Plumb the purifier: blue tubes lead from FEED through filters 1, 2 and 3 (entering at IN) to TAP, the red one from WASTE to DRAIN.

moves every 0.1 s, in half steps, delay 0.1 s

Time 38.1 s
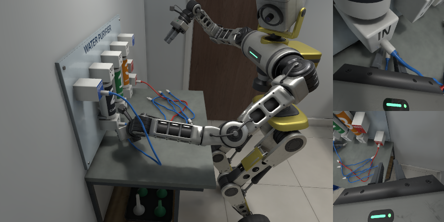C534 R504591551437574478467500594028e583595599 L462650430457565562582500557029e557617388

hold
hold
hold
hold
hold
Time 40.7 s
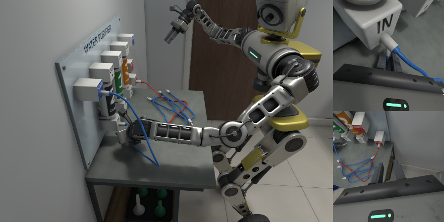C534 R504591551437574478467500594028e583595599 L462654430458565563583500556013e557617389

hold
hold
L513496478
L525492454
L540486430e540514448
L547476424
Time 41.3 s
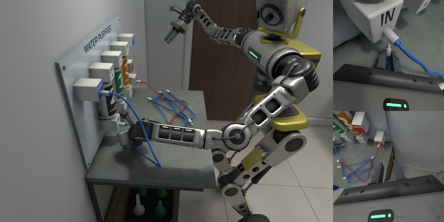C534 R504591551437574478467500594028e583595599 L464653425457565562583500556013e560618385

L539446443
L529414470500498500500
L530402486500494498500
L537410491500486498500
L546444492500476500500
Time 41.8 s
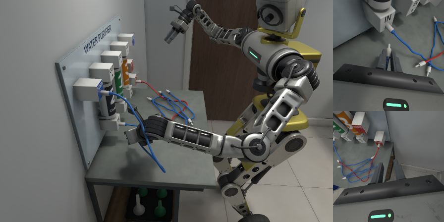C534 R504591551437574478467500594028e583595599 L474637413456566561581500558013e568616372

L553478497500468500500
L546496511502464500500e555516472
L534500527502464500500
L521502542500464500500
L515504550500462500500
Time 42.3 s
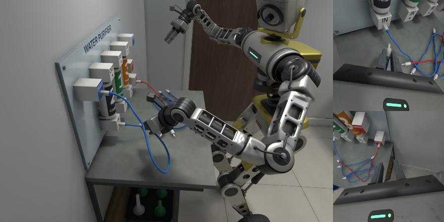C534 R504591551437574478467500594028e583595599 L486629414441566547562500579013e581617363

L508504556500462500500
L505504559500462500500
L501504560500462500500
L497504561502462500500
L486504559500464500500
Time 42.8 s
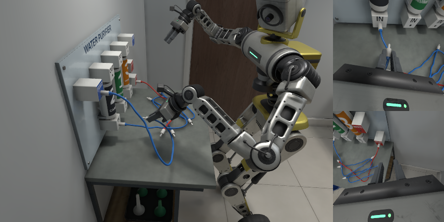C534 R504591551437574478467500594028e583595599 L488630429429566523532500595013e576624372

L475506556500466500500e448508573
L457508542500476500500e448484548
L441510529500488502500e451464525
L447512536e455458520
L464514553e459460525
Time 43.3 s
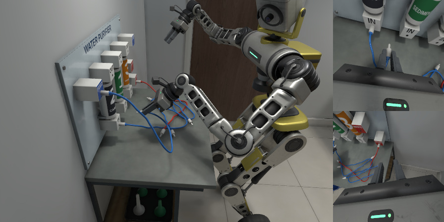C534 R504591551437574478467500594028e583595599 L479632442425566505507500600013e562623387

L484514560500500500500e463464526
L498512556e469468522
L502508541e479478516
L502504524e487484507
L501502512
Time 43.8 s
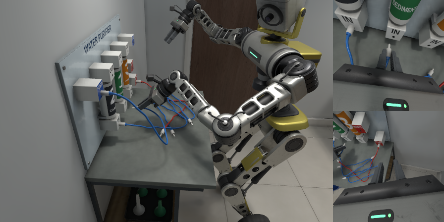C534 R504591551437574478467500594028e583595599 L475635456424565504506500600013e553615393

hold
hold
hold
hold
L492500500
L482502501500500502500
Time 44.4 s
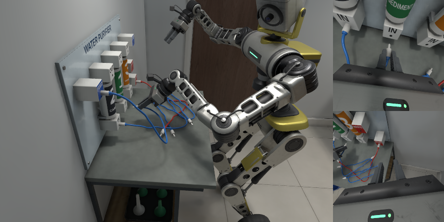C534 R504591551437574478467500594028e583595599 L475636457425566505507500600013e553614394

L474500503e489484507
L469500502e484472504
L472500503e485478508
L474500503
L471498501
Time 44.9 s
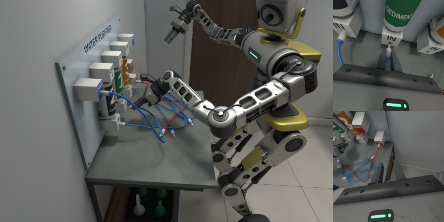C534 R504591551437574478467500594028e583595599 L468636458424565505506500600013e550610395

L468498502500500502500
L461498502500500506500
L455498501500500508500
L457498503
hold
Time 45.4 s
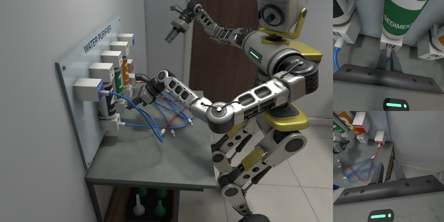C534 R505591550436574478467500594028e583595599 L463636458424565504506501600012e548608399

hold
L486498502501500506500
L504500499501500504500
L506500500
L506500500
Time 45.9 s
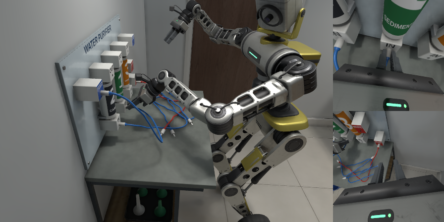C534 R504592551437574478467500594028e583595599 L463636458424565504506501600012e548608398

hold
hold
L506500500501500498516
hold
L504498499500500500500
L500500500
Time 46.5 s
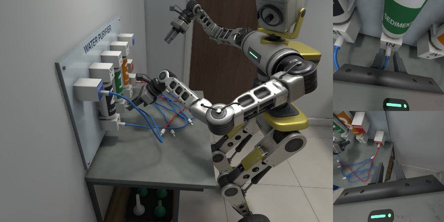C534 R504591551437574478467500594028e583595599 L464636458424565505506500600028e549609398

hold
hold
L516480498500500500496
L534458497
L559444497500504498500
L580444496499510496500
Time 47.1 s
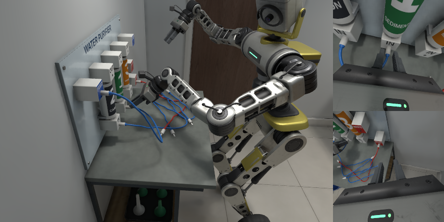C534 R504591551437574478467500594028e583595599 L468631458424565505506500600024e549608396

L596456496499516494500
L607474498499522490500
L611488498497528488500
L612494500497530488500e526492450
L604508511497532486500
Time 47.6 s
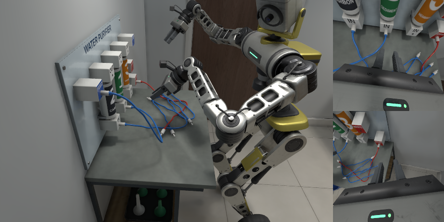C534 R504591551437574478467500594028e583595599 L493621457430569516523500597024e554606383

L590524522494534485500
L565546537494536485500
L538564550495536487500
L509578560493534487500
L491582562493530489500
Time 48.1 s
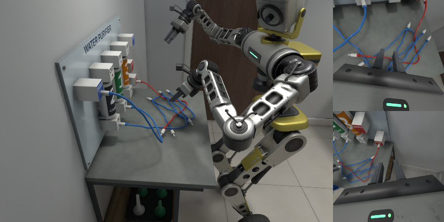C534 R504591551437574478467500594028e583595599 L513630464446578533552500586024e558608379

L485572553494524493500
L486556541497520495500
L490536527497512497500
L494520516498506499500
L498508507
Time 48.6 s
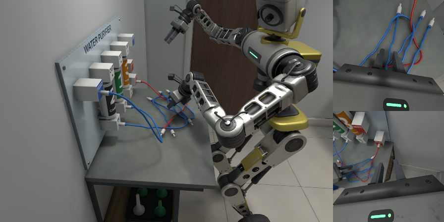C534 R504591551437574478467500594028e583595599 L510647477459583538568500573024e555613388

hold
L500500500
hold
hold
L493508512
L484518525
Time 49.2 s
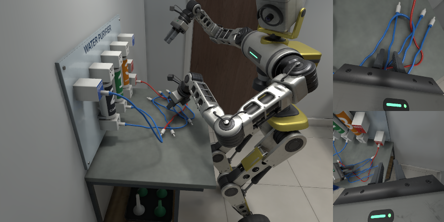C534 R504591551437574478467500594028e583595599 L510648478459583538569500572024e555614389

L482526525
L484528519
L488522511
L494514508
hold
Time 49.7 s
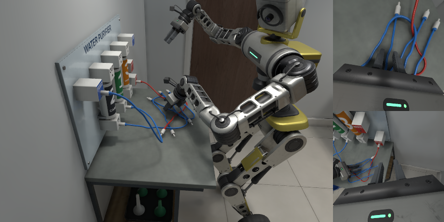C534 R504591551437574478467500594028e583595599 L506654483459583538569500572024e553616395

hold
L500500500500500500476
hold
hold
hold
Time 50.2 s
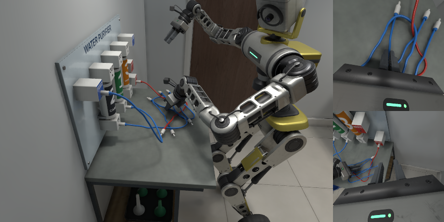C534 R504591551437574478467500594028e583595599 L506655483459583538569500572005e554616395

hold
hold
hold
L511486487
L525474475
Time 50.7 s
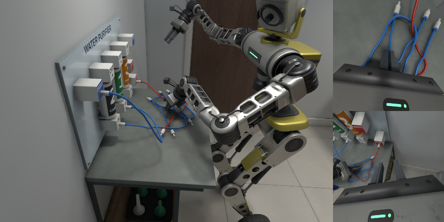C534 R504591551437574478467500594028e583595599 L506654483459583538569500572005e554616395

L535472466
L540476461
L546484455
L552490452
L548494455
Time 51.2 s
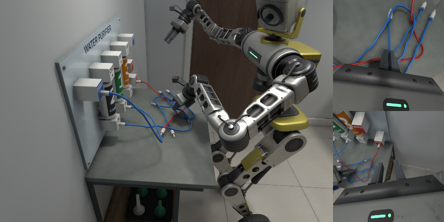C534 R504591551437574478467500594028e583595599 L515648474459583538569501572005e558615385

L540494461
L528498474
L517498485
hold
L501500498
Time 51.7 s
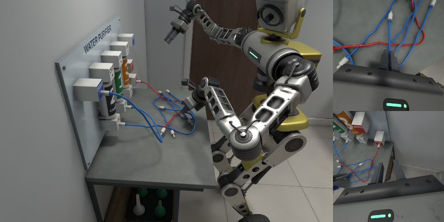C534 R504591551437574478467500594028e583595599 L525647465459583538569500572005e564614375

Le499492494
hold
hold
hold
L509500477500506498500
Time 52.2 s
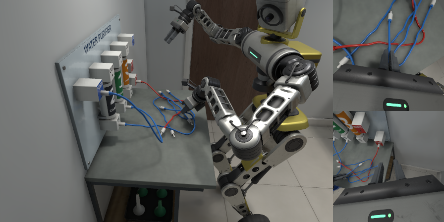C534 R504591551437574478467500594028e583595599 L525647465459583538569500572005e564613375

L521500453500510498500
L529498437500514500500
L530498430500516500500
L527498429498516499500
L525502428498516499500
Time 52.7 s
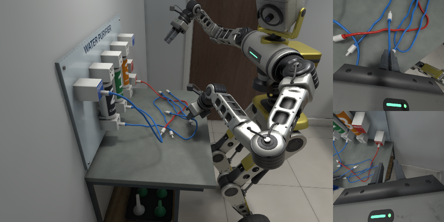C534 R504591551437574478467500594028e583595599 L530647453464583542576500565005e574608362

L520504431498516499500
L514504433500516498500
L510506433498516499500
L506510436498516499500
L505520447498514499500
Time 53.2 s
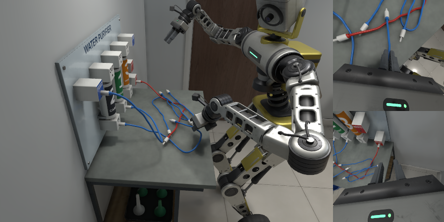C534 R504591551437574478467500594028e583595599 L535648433472584546585500552005e591599350

L502528460
L500526477500504500500
L502520491
hold
hold
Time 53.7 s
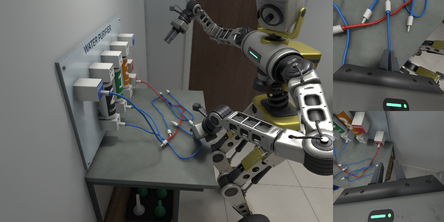C534 R504591551437574478467500594028e583595599 L536654425475585547588500547005e598596347

hold
hold
hold
hold
L500486500507502504500
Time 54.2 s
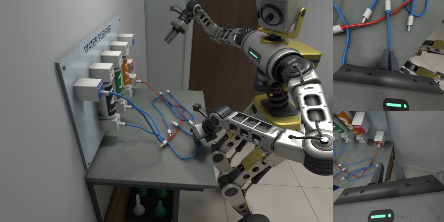C534 R504591551437574478467500594028e583595599 L536653425475585547588500547005e598596347

L501472498517504508500
L508464490521510509500
L511466479519518510500
L514484465510522506500
L517506461500524500500
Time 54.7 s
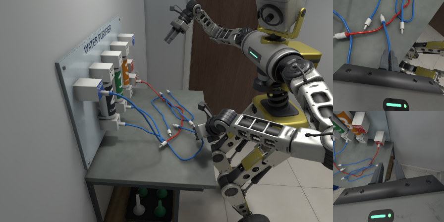C534 R504591551437574478467500594028e583595599 L537647423474576559591500541005e606591345

L513526470488518495500
L506536484482508494500
L501530496484500496500
L501520498489500497500
hold
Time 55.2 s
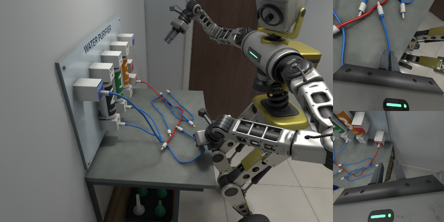C534 R504591551437574478467500594028e583595599 L540653417483582555595500530005e606591345

hold
hold
hold
hold
hold
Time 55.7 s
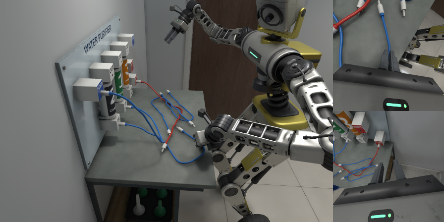C534 R504591551437574478467500594028e583595599 L540653417484583553596500529005e605592345

hold
L500500500500500500525
hold
hold
hold
L500498498
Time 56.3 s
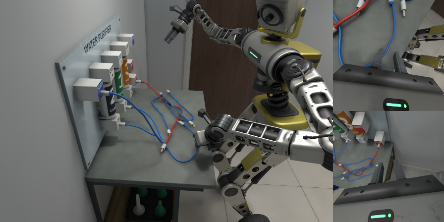C534 R504591551437574478467500594028e583595599 L540653417483583554596500529030e605592345

L503482489
L508462475
L511444464
L514434457
L513440462
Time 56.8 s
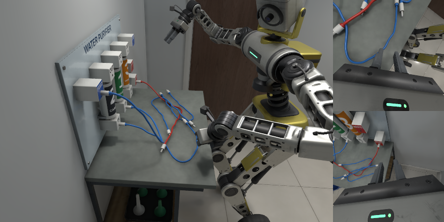C534 R504591551437574478467500594028e583595599 L541646412483583553596500529030e610587344

L509452471
L506470482
L503484489
L500492494
hold
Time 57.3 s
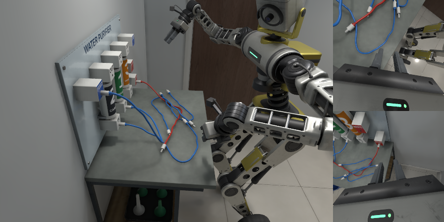C534 R504591551437574478467500594028e583595599 L544635405483583554596500529030e617581343

hold
hold
hold
R513504493500492500500
R524510481502482500500
R528518466501472498500
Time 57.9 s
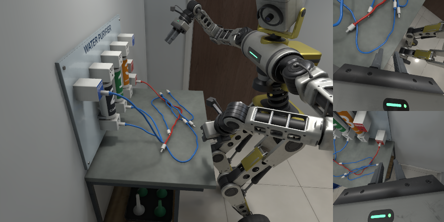C534 R505592550437574476465500594028e584596599 L543635405483583554596500529030e617581343

R525524452500468498500
R522530441500464498500
R519534435501462498500
R516536432502462500500
R513536431500464500500
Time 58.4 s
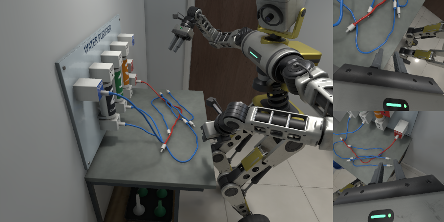C534 R512599537448576460439500579028e583601597 L543635405483583554596500529030e617581343

R513536431500464498500
R513536431501464498500
R514538433502462500500
R514538433502462500500
R514538433500464500500
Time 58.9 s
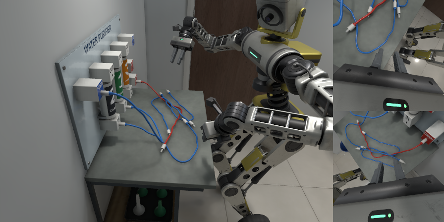C534 R516610517467577445414500551028e575607592 L543635405483583553596500529030e617581343

R514536433500464500500
R514536434502464500500
R514536434502464500500e461534452
R514538434502464500500
R515538436502464500500
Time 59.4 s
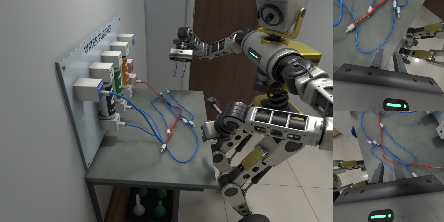C534 R520620499488577438402500519028e565616581 L543635405483583553596500529030e617581343

R515536436502462500500
R515536436502462500500
R515538436502464500500
R515538436502464500500
R515536436500464500500
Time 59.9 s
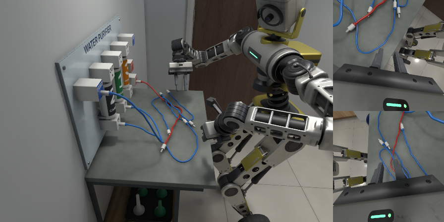C534 R524630481510579439401500484028e556622567 L543635405483583553596500529030e617581343

R515536438500464502500
R513536439502464501500
R512534441502466501500
R510530450500472500500
R509524463500478500500
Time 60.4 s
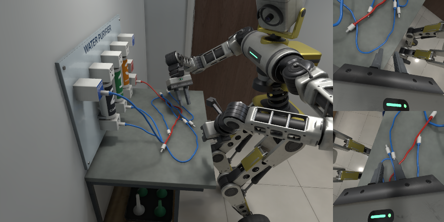C534 R527639465528580447412500453028e548624551 L543635405483583553596500529030e617581343

R506514476500486500500
R503506487500492502500
R501504496
hold
hold
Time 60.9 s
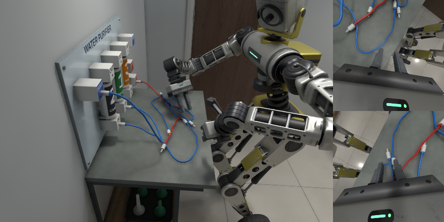C534 R528642460533580450417500445028e546624545 L543635405483583554596500529030e617581343

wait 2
R513504480500496500493
R525510461500494500500
R528522456e506516466
R524534465500498500500
R521542470
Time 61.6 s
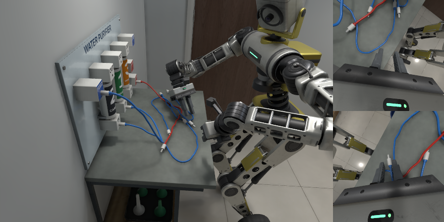C534 R532645454534580451418500443021e546626540 L543635405483583554596500529030e617581343

R518542475
R514530482
R508518490
R494508508
R483506523
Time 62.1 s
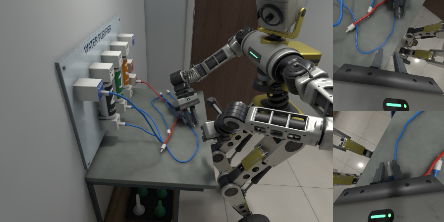C534 R536653448534580451418500442021e549630537 L543635405483583554596500529030e617581343

R480506528
R485504522
R493506512
hold
R499506502
